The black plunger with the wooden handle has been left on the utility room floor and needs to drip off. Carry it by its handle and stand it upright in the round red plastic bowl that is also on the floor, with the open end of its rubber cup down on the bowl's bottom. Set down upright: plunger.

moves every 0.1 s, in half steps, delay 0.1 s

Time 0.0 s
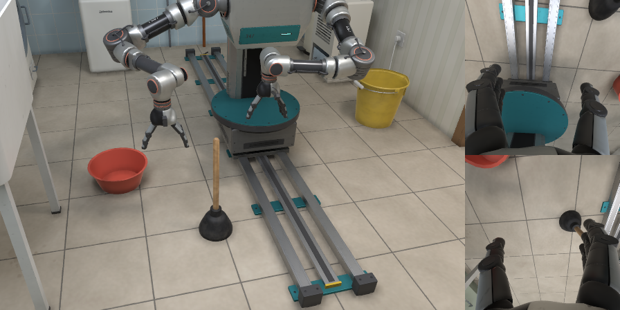C534 R444706570500600500596500527126t500425645i523574647m500574647r477574647e394642639 L538704628500600500404500473126t500576645i523426647m500426647r477426647e621648631

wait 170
R514500505490504501500t500502500i500498500m500498500r500498500 L502500501
R529500509479506499500t500508500i500492500m500492500r500492500 L505498505
R544498511473508499500t500512500i500488500m500488500r500488500 L511496510
R555498515467510498500t500511500i500489500m500489500r500489500 L516496512
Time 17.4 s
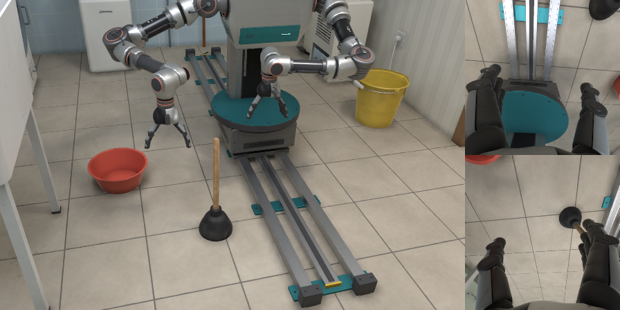C534 R448706571500599490597503524121t500430646i523568647m500568647r477568647e393641642 L539704629500600500404500473126t500576645i523426647m500426647r477426647e623648631

R569498519464510497500t500509499i500490499m500490499r500490499 L519494516
R578496523464510497500t500507499i500489499m500489499r500489499 L521492519
R579496527462510497500t500506500i500489500m500489500r500489500 L526492520
R574498532462510497500t500506500i500488500m500488500r500488500 L526492522
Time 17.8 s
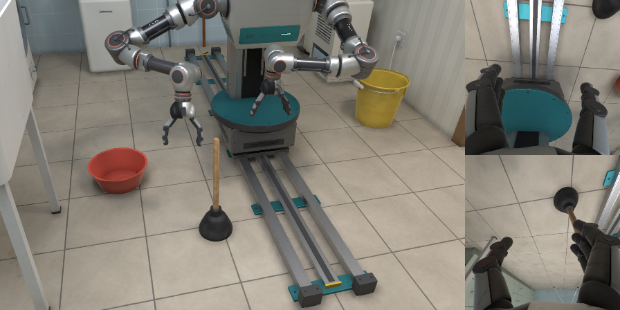C534 R464705575499593463599506515096t500440645i523554646m500554646r477554646e396652647 L544703633500600500404500473126t500576645i523426647m500426647r477426647e627647632

R555496546464512497500t500507500i500487500m500487500r500487500 L529490524
R531494556463512499500t500509500i500488500m500488500r500488500 L529490525
R498494550463512499500t500509500i500495500m500495500r500495500 L529490525
R480496534463512499500t500510499i500496500m500496500r500496500 L529490525
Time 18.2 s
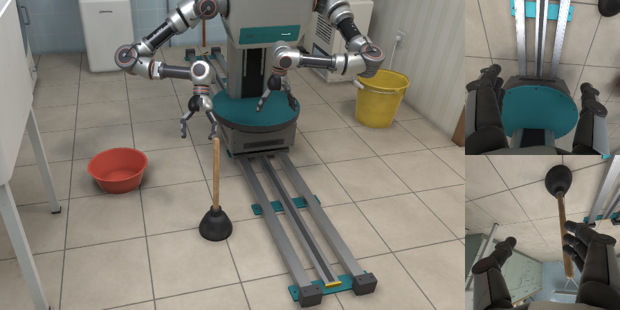C534 R474703584497579439600507504075t500448645i523540647m500540647r477540647e399662658 L550700638500600500404500473126t500576645i523426647m500426647r477426647e634647634

R510500508463510499500t500510500 L531492525
R553504482463510499500t500501500i500499500m500499500r500499500 L529492524
R571506469463512499500t500506500i500495500m500495500r500495500 L526492522
R571504469465512499500t500502500i500499500m500499500r500499500 L523492519
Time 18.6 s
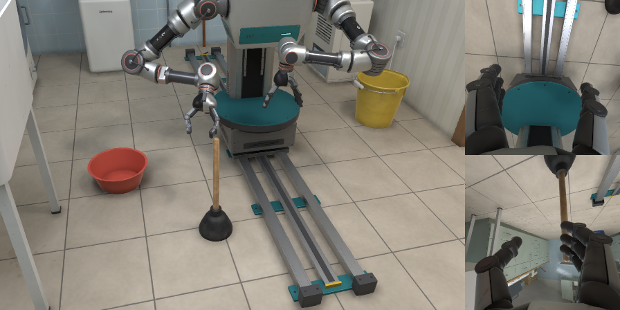C534 R479702584491559420600505493065t500455645i523538647m500538647r477538647e410677664 L557698644500600500404500473126t500576645i523426647m500426647r477426647e640646637

R561504474467510498500t500505500 L519494516
R550504479467508500500i500499500m500499500r500499500 L516496514
R537504484473506501500t500513498i500494499m500494499r500494499 L511496510
R524504490481504499500t500502500i500501500m500501500r500501500 L505498505
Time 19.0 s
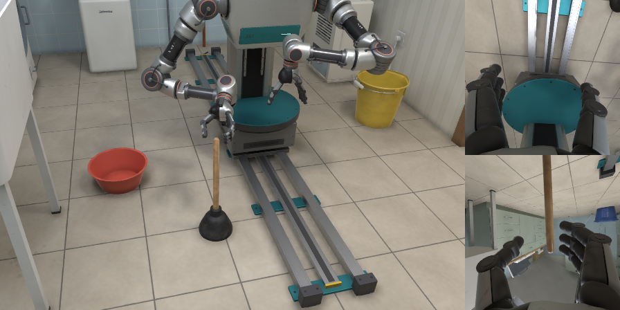C534 R492702578485538409599502484059t500460645i523536647m500536647r477536647e425689664 L561697647500600500404500473126t500576645i523426647m500426647r477426647e643645639

R513502495489502499500 L503500503
hold
Rt500498500
hold
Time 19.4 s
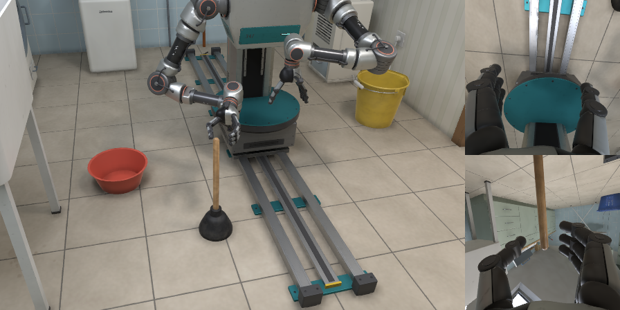C534 R494702577484531406599500483058t500462645i523537647m500537647r477537647e427690664 L561697648500600500404500473126t500576645i523426647m500426647r477426647e644645639

hold
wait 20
R495502481t500501500i500499500m500499500r500499500
R491506457t500505500i500495500m500495500r500495500
R489508441
